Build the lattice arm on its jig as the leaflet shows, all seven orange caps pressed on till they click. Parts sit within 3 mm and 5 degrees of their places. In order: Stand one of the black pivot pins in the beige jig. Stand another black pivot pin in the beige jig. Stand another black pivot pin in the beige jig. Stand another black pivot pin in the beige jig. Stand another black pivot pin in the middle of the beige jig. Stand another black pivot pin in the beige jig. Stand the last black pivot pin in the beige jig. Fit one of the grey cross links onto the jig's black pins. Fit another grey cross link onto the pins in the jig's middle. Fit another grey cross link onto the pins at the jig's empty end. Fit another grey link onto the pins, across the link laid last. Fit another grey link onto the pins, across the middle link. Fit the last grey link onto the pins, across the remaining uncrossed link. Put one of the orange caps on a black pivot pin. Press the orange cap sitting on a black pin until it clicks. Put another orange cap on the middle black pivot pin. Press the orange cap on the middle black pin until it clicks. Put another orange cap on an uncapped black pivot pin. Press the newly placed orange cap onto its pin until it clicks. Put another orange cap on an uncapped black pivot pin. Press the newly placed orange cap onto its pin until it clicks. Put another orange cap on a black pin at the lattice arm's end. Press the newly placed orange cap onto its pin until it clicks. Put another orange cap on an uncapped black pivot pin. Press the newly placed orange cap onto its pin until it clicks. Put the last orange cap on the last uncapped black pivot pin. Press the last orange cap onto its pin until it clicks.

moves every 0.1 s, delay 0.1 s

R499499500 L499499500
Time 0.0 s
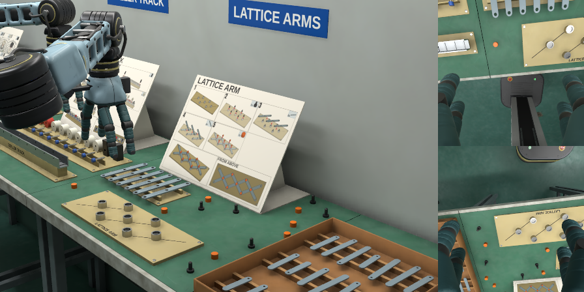C519 R443596546500600500443500582112t519434631i519566631m481566631r481434631e426553472 L401598633500600500557500418111t519566631i519434631m481434631r481566631e330553659

R499497500 L499497500
R499491500e501491501 L498491500e501492500
R498482500e501482501 L498483500e501483500
R498474500e501474501 L498475500e501475500
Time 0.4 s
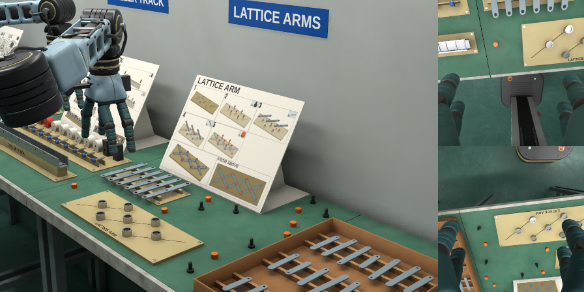C519 R443593546500600500443500582112t519434631i519566631m481566631r481434631e426550473 L401595633500600500557500418111t519566631i519434631m481434631r481566631e330550659

R498469500e500471502 L498469500e501471499
R499468500e500472502 L498468500e501472498
R499473500e501476502 L499473500e501476499
R499475500e501477501 L499475500e502477499
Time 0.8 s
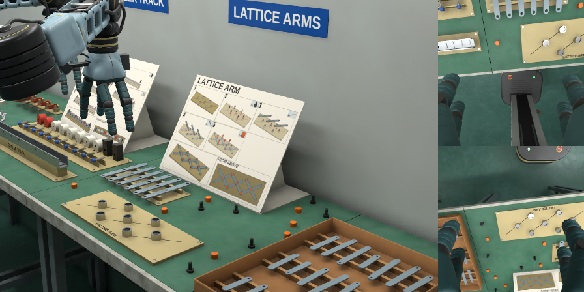C519 R443582546500600500443500582112t519434631i519566631m481566631r481434631e426540473 L401585633500600500557500418111t519566631i519434631m481434631r481566631e330540658

R498476500e501476501 L499476500e501477500
R498475500e501475501 L499476500e501476500
R498479499e501475500 L498480500e501477500
R499487499 L498487500e501484500
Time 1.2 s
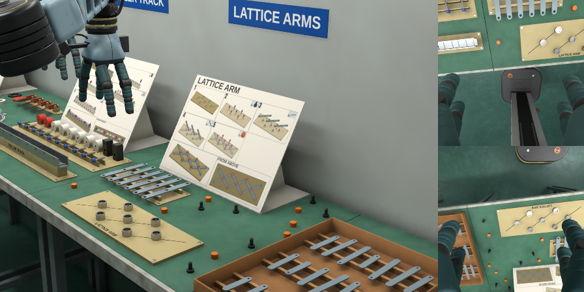C519 R443574546500600500443500582112t519434631i519566631m481566631r481434631e426531473 L401576633500600500557500418111t519566631i519434631m481434631r481566631e330532659

R499495500
hold
hold
hold
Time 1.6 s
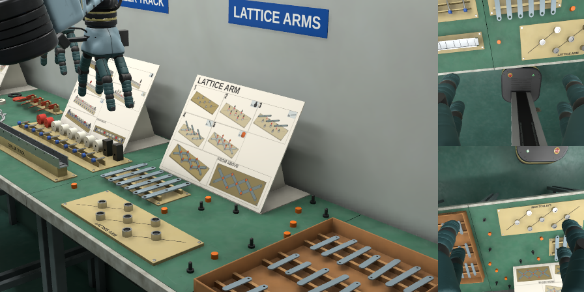C519 R443573546500600500443500582112t519434631i519566631m481566631r481434631e426529472 L401575633500600500557500418111t519566631i519434631m481434631r481566631e330530659

hold
hold
B503498501
B509495502
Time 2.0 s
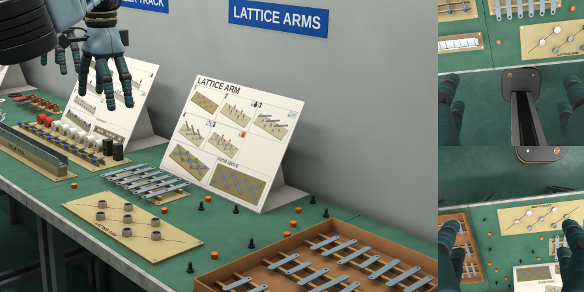C519 R443573546500600500443500582112t519434631i519566631m481566631r481434631e426529472 L401575633500600500557500418111t519566631i519434631m481434631r481566631e329530659

B518490504
B526485507
B534481509
B540477510
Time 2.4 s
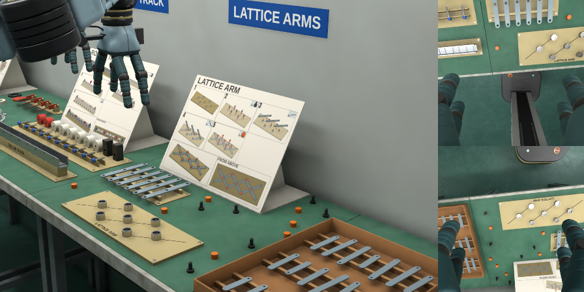C519 R453572549500600499441501581112t519434631i519566631m481566631r481434631e435529475 L409575636500600500558500419111t519566631i519434631m481434631r481566631e336530659

B545474511
B549472512
B551471512
B552471513
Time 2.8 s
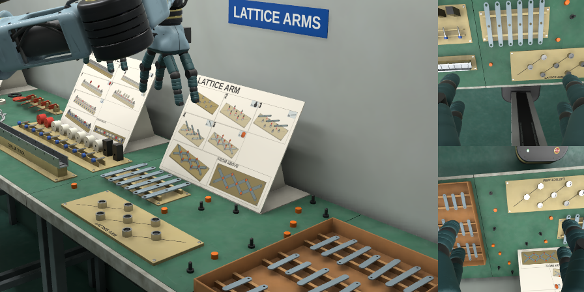C519 R476573556500600500438500579112t519434631i519566631m481566631r481434631e459529481 L430575641500600500561500421111t519566631i519434631m481434631r481566631e355530662

B551471513
B549472512
B546474511
B541477510
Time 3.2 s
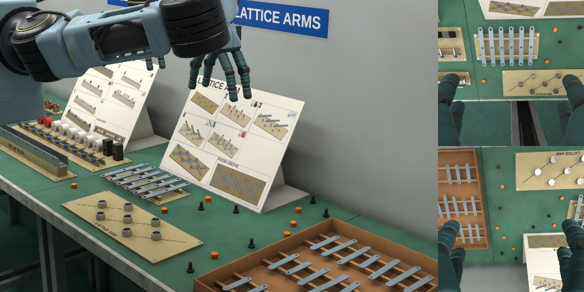C519 R504573566500600500435500576112t519434631i519566631m481566631r481434631e493529491 L454575648500600500564500423111t519566631i519434631m481434631r481566631e380530667

B535481509
B528485507
B520489505
B511493503
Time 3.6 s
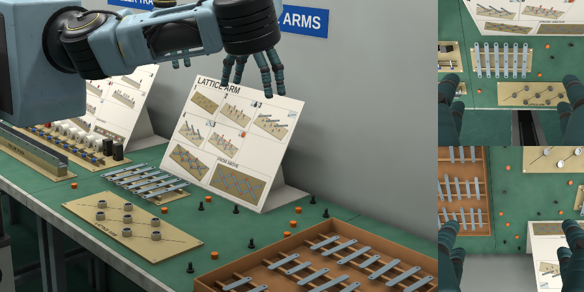C519 R517573571500600499434500575112t519434631i519566631m481566631r481434631e506529495 L466575653500600500566500425111t519566631i519434631m481434631r481566631e390530670

hold
hold
hold
hold
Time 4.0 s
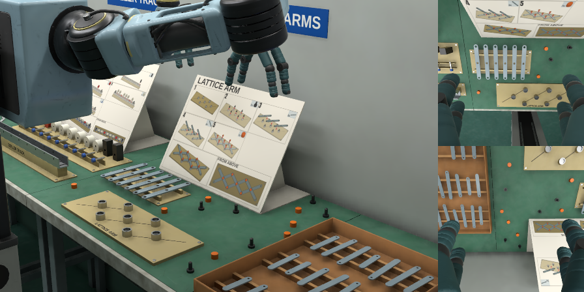C519 R518572571500600500433500575112t519434631i519566631m481566631r481434631e510529496 L466575653500600500566500425111t519566631i519434631m481434631r481566631e392530670

hold
hold
hold
hold
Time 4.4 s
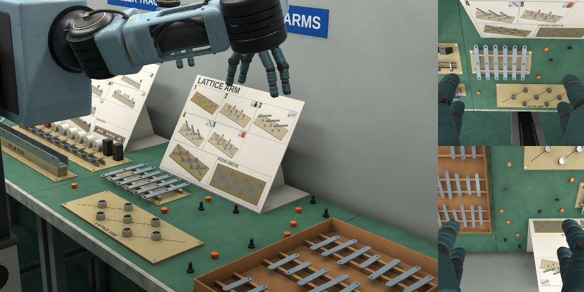C519 R519573572500600499433500575112t519434631i519566631m481566631r481434631e510529496 L467575653500600500566500425111t519566631i519434631m481434631r481566631e393530670

hold
hold
hold
R497506504500499500500t500503500i500497500m500497500r500503500 L491509503500496500500t500497500i500504500m500504500r500496500
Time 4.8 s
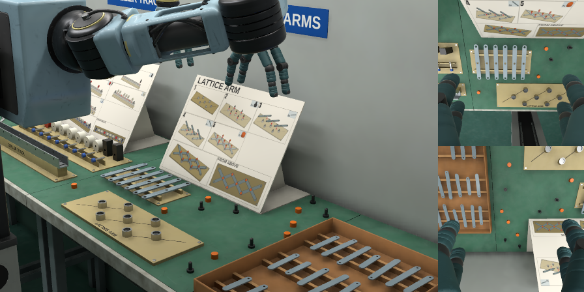C519 R518573572500600500433500575112t519434631i519566631m481566631r481434631e510529496 L467575653500600500566500425111t519566631i519434631m481434631r481566631e392530670

R493513509501497500500t500512500i500488500m500488500r500512500 L482518507499492500500t500488500i500512500m500512500r500488500
R489520514501495499500 L472529511499488500500t500488500i500512500m500512500r500488500
R487524517501494499500t500511500i500489500m500489500r500511500 L466535514499486501500t500489500i500511500m500511500r500489500
R487527519501494499500t500511499i500490499m500490499r500510499 L463538515499485501500t500489500i500511500m500511500r500489500
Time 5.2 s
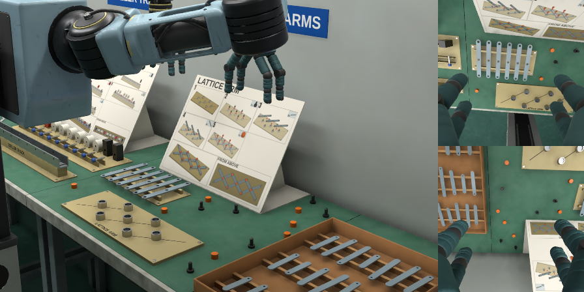C519 R516579576501600500430500571092t519446631i519554632m481554632r481446632e511530499 L459584656500600499575500434092t519554631i519446631m481446631r481554631e384534673

R487528519501494499500t500511500i500489500m500489500r500511500 L462539515499484501500t500489500i500511500m500511500r500489500
R488529519501494499500t500511500i500489500m500489500r500511500 L463539514499484501500t500489500i500511500m500511500r500489500
R487528519502494499500t500512500i500488500m500488500r500512500 L463540514499484501500t500489500i500511500m500511500r500489500
R488528519502494499500t500512500i500489500m500489500r500511500e505504518 L463539514498484501500t500489500i500511500m500511500r500489500
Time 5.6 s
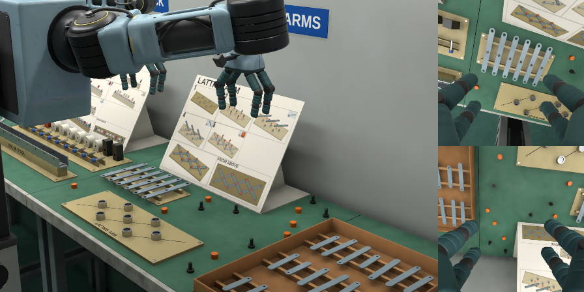C519 R512588582502600501425501566070t519458631i519544631m481544631r481456631e513532504 L447597661499600498586499448070t519542631i519456631m481456631r481544631e373539675

R487528519502494499500t500512500i500489500m500489500r500511500 L462540514498483501500t500488500i500511500m500511500r500489500
R487528518502494499500t500512500i500488500m500488500r500512500 L462539514498483501500t500488500i500512500m500512500r500488500
R488528518502494499500t500512500i500488500m500488500r500512500 L462539514499482501500t500488500i500512500m500512500r500488500
R488528518502494499500t500512500i500488500m500488500r500512500 L464536513499482501500t500487500i500512500m500512500r500488500
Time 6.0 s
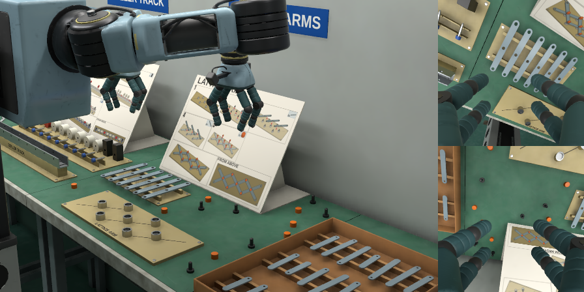C519 R507600590502600503420500560039t519474631i519530631m481530631r481470631e514535513 L432613666499600495596499470040t519526631i519470632m481470632r481530632e357545675

R488528519502494499500t500508500i500487500m500487500r500513500 L465533511499481501500t500492500i500513500m500513500r500487500
R488529519502494499500t500506500i500494500m500494500r500506500 L468529509499481501500t500494499i500506499m500506499r500494499
R488529518501494499500i500494500m500494500r500506500 L470526508499481501500t500496499i500506499m500506499r500494499
R488529518501493499500t500504499i500495498m500495498r500505498e501509523 L472522506498481500500t500496499i500505498m500505498r500495498
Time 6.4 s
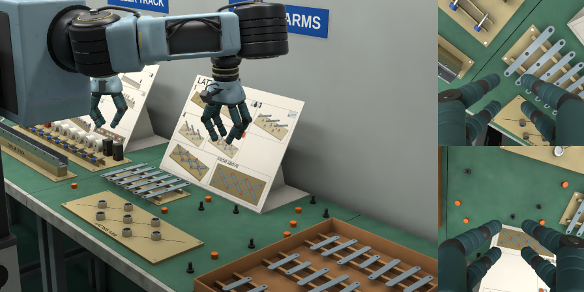C519 R502611597503600504415500553020t519483631i519519632m481519632r481481632e515539521 L420625669500600493600500494020t519517631i519481631m481481631r481519631e346548672

R488528518502493499500t500510496i500485494m500485494r500515494e500510523 L475519505498481500500t500490496i500516494m500516494r500484494
R488528519502494499500t500503499i500495498m500495498r500505498e499511523 L477515503499480500500t500497500i500505499m500505499r500495499
R488528518502494499500t500506498i500490497m500490497r500510497e498513524 L480511502499480500500t500490496i500515494m500515494r500485494
R488528518502494499500t500495502i500505503m500505503r500495503e497513523 L482508500499481500500t500505502i500494503m500494503r500506503
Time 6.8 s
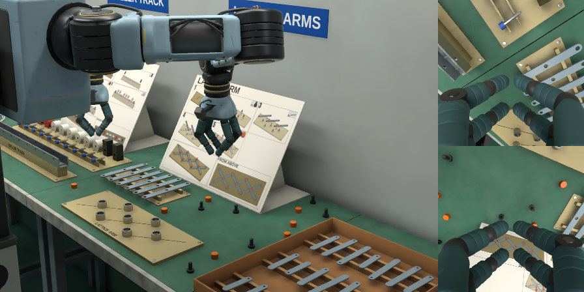C519 R498620603503600505412500547005t519489629i519510628m481510628r481490628e515542528 L412631671502600492599500516004t519511629i519490628m481490628r481510628e341548670

R489528518502494499500 L484505499498481500500t500505502r500506503
R489529518502494500500 L485502498498481500500
R489529518502494500500 L487500497498481500500
R489529516502494499500 L489498496499481499500
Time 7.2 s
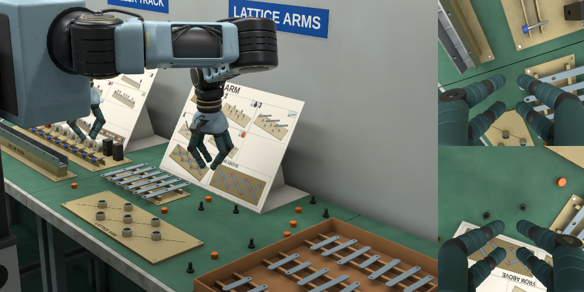C519 R494631610503600507408500540013t519485631i519514631m481514631r481486631e513547536 L406632671504599490592500539013t519515631i519486631m481485631r481514631e334549667

R490530515502495499500 L489498495499481499500
R492532512502495499500 L489497495499481499500
R493533510 L489497495498481500500
R495532506501498500500 L491497496498483500500
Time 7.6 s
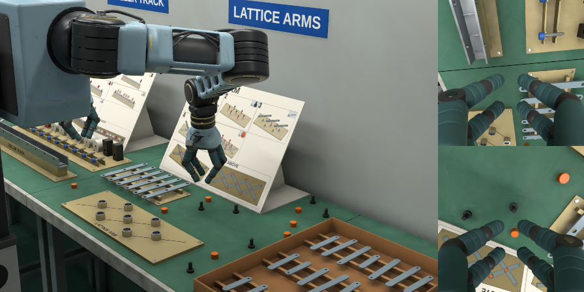C519 R490644616503600509406500534014t519485631i519515631m481515631r481485631e509556545 L402632669508599490578500562014t519515631i519485631m481485631r481515631e328548662

R497529503501499500500e492514511 L493498497499486500500
R500519500 L495499498
L498499498500496500500
hold
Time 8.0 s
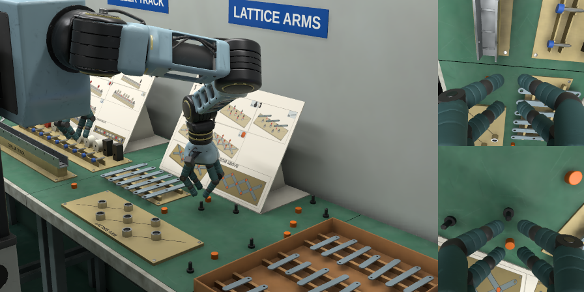C519 R489652617503599510405500533014t519485631i519515631m481515631r481485631e507559548 L400631669510599490569500572014t519515631i519485631m481485631r481515631e326546661

R500500499 L500499498
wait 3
R500499498 L499499498
hold
R500499498
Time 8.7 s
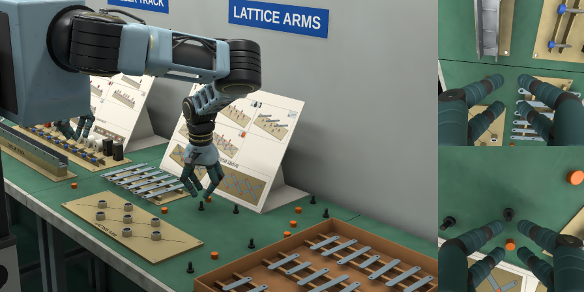C519 R489652617503599510405500533014t519485631i519515631m481515631r481485631e507559548 L400631668510599490569500572014t519515631i519485631m481485631r481515631e325546661

R500499498 L500499498
hold
hold
R501505499
R502511499
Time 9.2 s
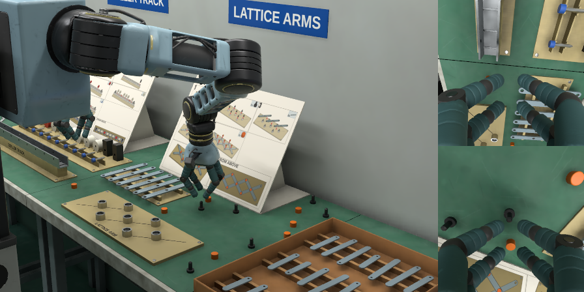C519 R490652617503599510405500533014t519485631i519515631m481515631r481485631e507559548 L400631668510599490569500572014t519515631i519485631m481485631r481515631e325546661

R501516499
R500515499
R500510498
R500504498
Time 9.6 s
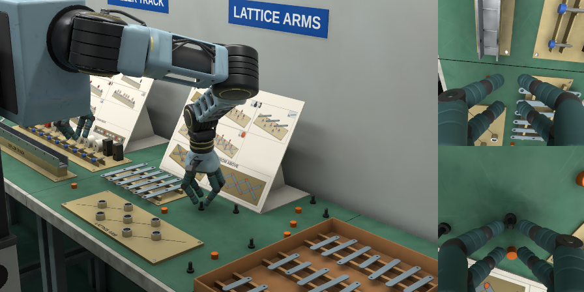C519 R490657617503599510405500533014t519485631i519515631m481515631r481485631e505563549 L400631668510599490569500572014t519515631i519485631m481485631r481515631e325546661

hold
Rt500504500i500495500m500495500r500505500
hold
Rt500504500i500495500m500495500r500505500
Rt500504500i500495500m500495500r500505500
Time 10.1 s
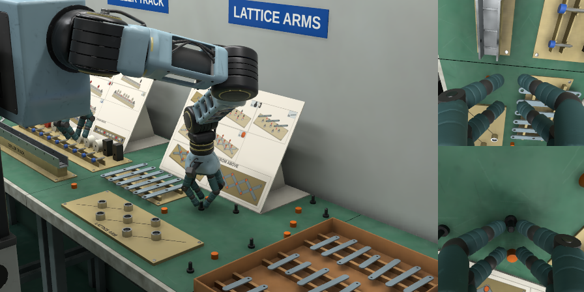C519 R490658617503599510405500533009t519488631i519512631m481512631r481488631e505563548 L400631668510599490569500572014t519515631i519485631m481485631r481515631e325546661

Rt500502500i500495500m500495500r500505500
Rt500499500i500500499m500495500r500505500
Rt500502499i500496498m500498499r500502499
R500500499t500506498i500492496m500495497r500505497
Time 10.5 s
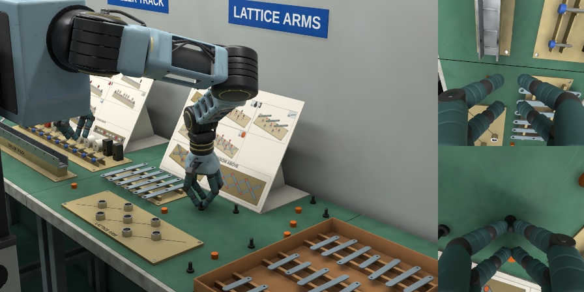C519 R490658617503599510405500533006t519488631i519510632m481507631r481493631e505563548 L400631668510599490569500572014t519515631i519485631m481485631r481515631e325546661

R499499499i500492497m500495497r500505497
R495492499
R487485498
R474481497t500504498
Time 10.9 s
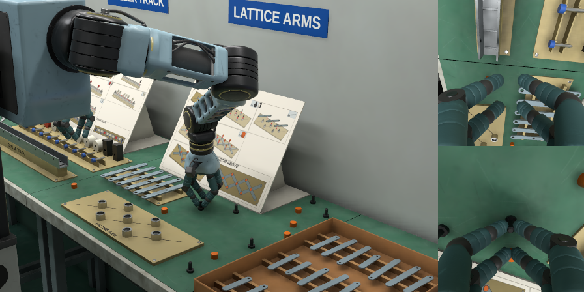C519 R489656617503599510406500533004t519490631i519510631m481506630r481494630e506562548 L400631668510599490569500572014t519515631i519485631m481485631r481515631e325546661

R460482496
R450485496
R446488496e493497516
R446490495e491497519
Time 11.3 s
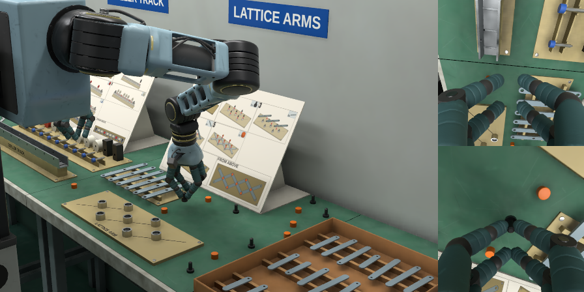C519 R475650616504599510406500533004t519490631i519510631m481506630r481494630e505560551 L400631668510599490569500572014t519515631i519485631m481485631r481515631e325546661

R446491495e488501521
R446492495
R447493495
R456497496
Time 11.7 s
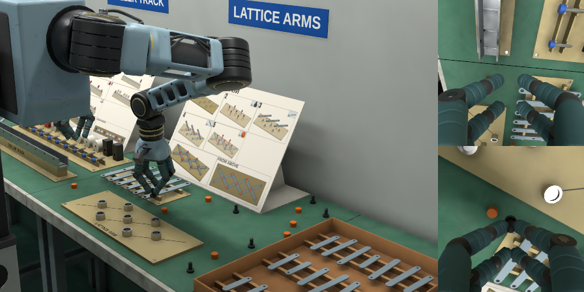C519 R458647614504599510406500533004t519490631i519510631m481506630r481494630e502560557 L400631668510599490569500572014t519515631i519485631m481485631r481515631e325546661

R467500497
R482502497
R492501498500499501500
hold
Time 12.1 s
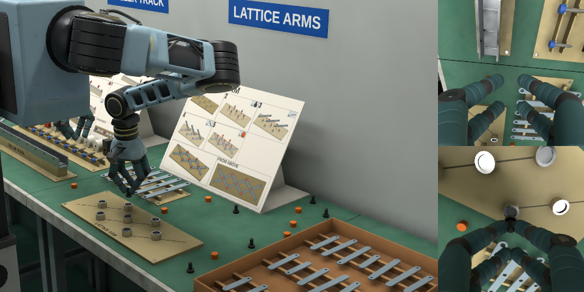C519 R444647612504599510405500533004t519490631i519510631m481506630r481494630e497563562 L400631668510599490569500572014t519515631i519485631m481485631r481515631e326546661

hold
hold
R501506499
R502512499
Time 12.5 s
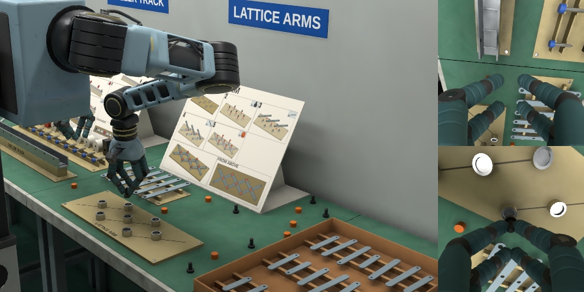C519 R444647612503599510405500532004t519490631i519510631m481506630r481494630e497563562 L400631668510599490569500572014t519515631i519485631m481485631r481515631e325546661

R502513498
R501511498
R500508498
R500506499
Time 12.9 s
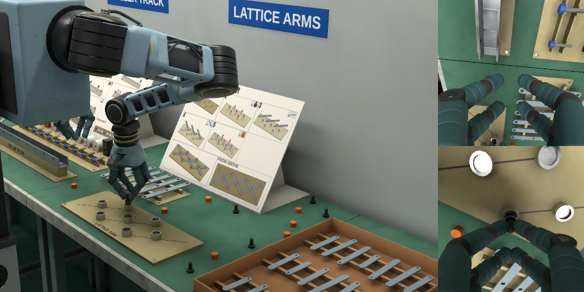C519 R445651612503599510405500532004t519490631i519510631m481506630r481494630e496565561 L400631668510599490569500572014t519515631i519485631m481485631r481515631e325546661

R499503499
hold
hold
hold
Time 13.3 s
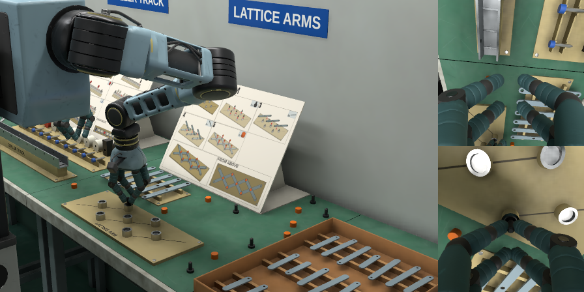C519 R445653612503599510405500532004t519490631i519510631m481506630r481494630e495566562 L400631668510599490569500572014t519515631i519485631m481485631r481515631e325546661

R500500498t500502499i500496499m500498499r500502499
R500501498t501500500i500499500m500501500r500501500
Rt500498500i500502500m500502500r500498500
R500500499t500496500i500504500m500504500r500496500
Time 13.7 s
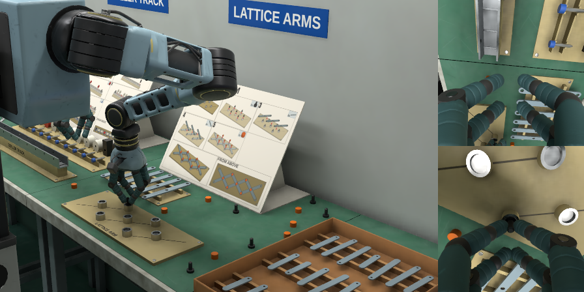C519 R445653612503599510405500532006t519489631i519511632m481508631r481493631e495566561 L400631668510599490569500572014t519515631i519485631m481485631r481515631e325546661

R500499499t500494500i500506500m500507500r500492500
R500496499t500495500m500507500
R500487499t500498500r500494500
R503478498
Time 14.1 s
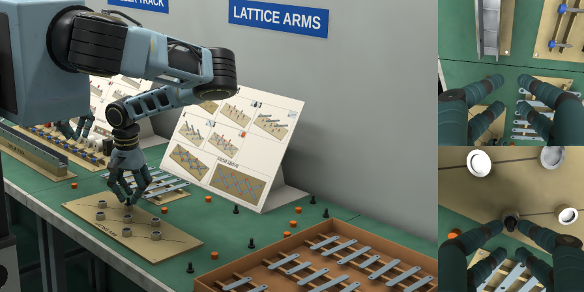C519 R445653612503599510405500532016t519484631i519516632m481514631r481487631e496566561 L400631668510599490569500572014t519515631i519485631m481485631r481515631e325546661

R514470497e513478493
R528468494i500498499r500500501e519475484
R542478492499500500500i500499499
R552492491
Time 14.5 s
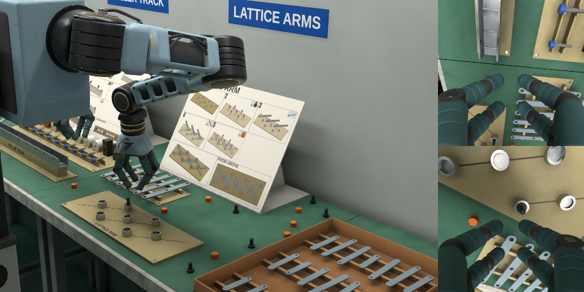C519 R453642611503599510405500532015t519484631i519515631m481515631r481485631e502557556 L400631668510599490569500572014t519515631i519485631m481485631r481515631e326546661

R558504490498500500500
R558508490
R558510490498500500500
R558510490
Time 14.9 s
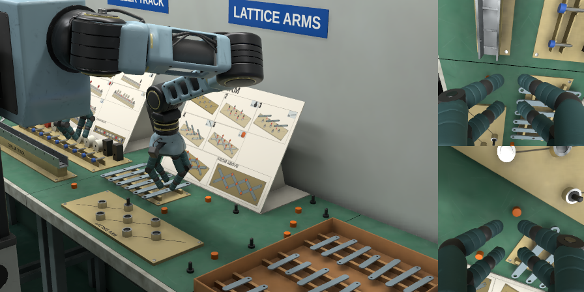C519 R474644609502600508405500532015t519484631i519515631m481515631r481485632e509556546 L400631668510599490569500572014t519515631i519485631m481485631r481515631e325546661

R558510489499500500500
R557510489499500500500e506498482
R557511489
R555511490499500500500
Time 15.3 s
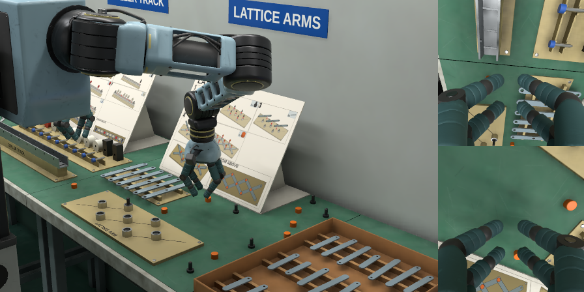C519 R495648606502600506405500532015t519484631i519515631m481515631r481485632e511555538 L400631668510599490569500572014t519515631i519485631m481485631r481515631e325546661

R546512491
R533512493
R518508495
R508503497
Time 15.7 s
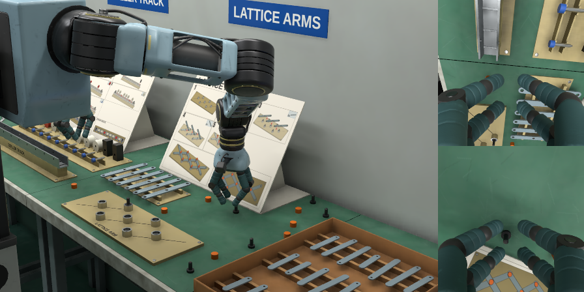C519 R508652605501600505405499532015t519484631i519515631m481515631r481485632e512557536 L400631668510599490569500572014t519515631i519485631m481485631r481515631e325546661

R502500499
hold
hold
R499506499
R499512498
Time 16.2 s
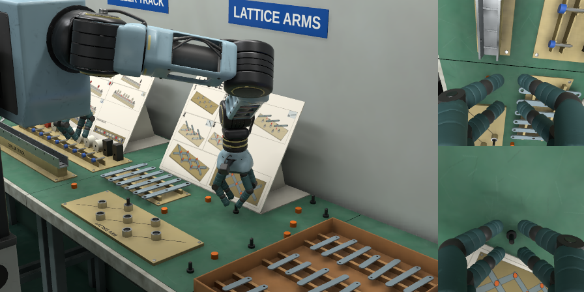C519 R509652605501600505405500532015t519484631i519515631m481515631r481485632e512558536 L400631668510599490569500572014t519515631i519485631m481485631r481515631e325546661

R499516498
R499516498
R499511499
hold
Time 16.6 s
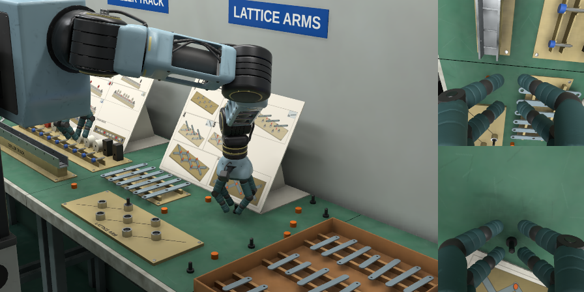C519 R509657604501600505405500532015t519484631i519515631m481515631r481485632e511561537 L400631668510599490569500572014t519515631i519485631m481485631r481515631e325546661

R500500499500500499500
Rt500504500i500496500m500496500r500506499
hold
Rt500504500
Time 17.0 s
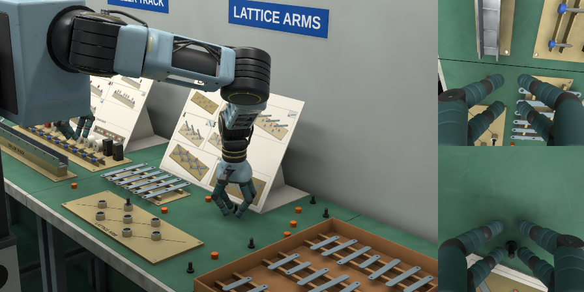C519 R509659604502600505405500532012t519486631i519514631m481514631r481487631e510561537 L400631668510599490569500572014t519515631i519485631m481485631r481515631e325546661

Rt500504500i500496500m500496500r500505500
Rt500504500i500496500m500496500r500504500
Rt500504500m500501500r500499500
Rt500504501i500496501
